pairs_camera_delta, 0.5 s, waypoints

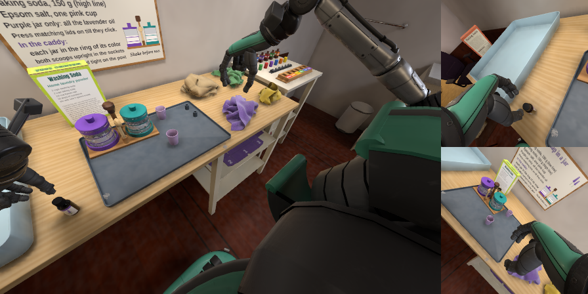R 45 -180 445, -8 67 74, -83 -45 32, 48, tips 15 15 124, 24 78 126, 6 78 125, -10 40 66, -22 39 59. L -419 103 351, -6 57 82, 99 -10 14, 34, tips 15 -23 124, 23 -72 125, 6 -71 125, -10 -40 66, -21 -39 60. Base. Head -42 42. Camera 494, 8 -67 -73

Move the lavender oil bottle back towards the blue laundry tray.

R: position x=+0 y=+0 z=-1 grip=-1 thumb thumb_x=+0 thumb_y=+0 thumb_z=+0 index index_x=+1 index_y=+0 index_z=+0 little little_x=+0 little_y=+0 little_z=+1 | L: position x=-3 y=-3 z=+1 rotation rx=-7.7 ry=-2.1 rz=-1.7 grip=+1 thumb thumb_x=+0 thumb_y=+0 thumb_z=+0 index index_x=+0 index_y=+0 index_z=+0 middle middle_x=+0 middle_y=+0 middle_z=+0 ring ring_x=+0 ring_y=-1 ring_z=+0 little little_x=+0 little_y=+0 little_z=-2 | base forward=+0 left=+0 turn_left=+0.0
